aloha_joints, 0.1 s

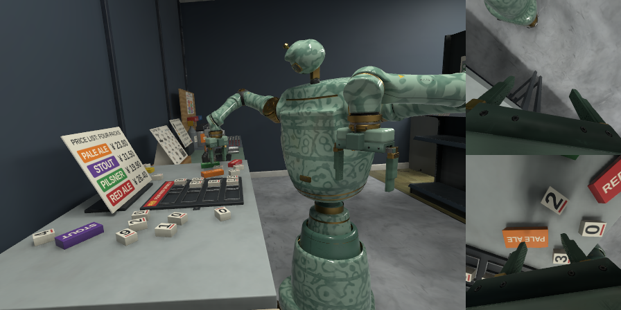R joints 41 110 -49 129 116 -79 -46, 303 -454 925, 0 0 -100, -100 -7 0, 68. L joints 116 80 -99 119 135 -116 78, 401 387 1002, 0 -1 -100, 0 100 -1, 110. Torso joints 284. Base. Camera 968 714 1188, -54 -83 -18, -83 55 -7
[2.022, 1.404, -1.719, 2.077, 2.357, -2.033, 1.354, 1.00, 0.714, 1.917, -0.863, 2.260, 2.017, -1.378, -0.800, 0.62, 0.284, 0.000, 0.000, 0.000]

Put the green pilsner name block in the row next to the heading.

[2.020, 1.403, -1.720, 2.076, 2.355, -2.031, 1.352, 1.00, 0.722, 1.969, -0.919, 2.200, 2.039, -1.328, -0.611, 0.62, 0.285, 0.000, 0.000, 0.000]
